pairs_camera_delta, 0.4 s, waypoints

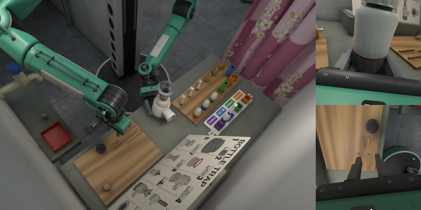R -158 92 832, -13 50 86, -83 -53 19, 32. L 6 28 1001, 29 89 -36, -95 20 -25, 71. Base. Camera 1696, 11 -49 -86

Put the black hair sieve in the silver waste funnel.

R: position x=-55 y=+50 z=+14 rotation rx=+0.1 ry=+0.0 rz=-0.1 | L: position x=+0 y=+0 z=+0 rotation rx=-0.1 ry=-0.1 rz=+0.0 grip=-6 | base forward=+0 left=+0 turn_left=+0.0
